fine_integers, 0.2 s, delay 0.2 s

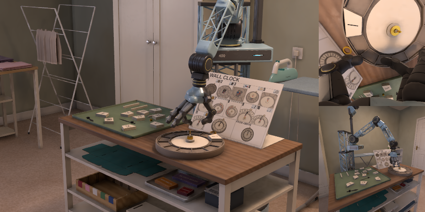R 724 -277 82, 0 -4 -100, 26 -96 4, 45, tips 0 -35 157, 30 124 157, 0 33 160, -30 125 157. Base. Camera 2712 -591 708, -96 7 -26, 7 100 0
72432,-27744,8163,30711,4046,-44,4484,0,-3529,15748,3034,12375,15738,0,3285,15964,-3034,12485,15675,0,0,0

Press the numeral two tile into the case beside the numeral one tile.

64087,-36548,7717,30340,6473,-21,4492,0,-3516,15757,3034,12375,15733,0,3265,15929,-3034,12417,15721,2,-4,3
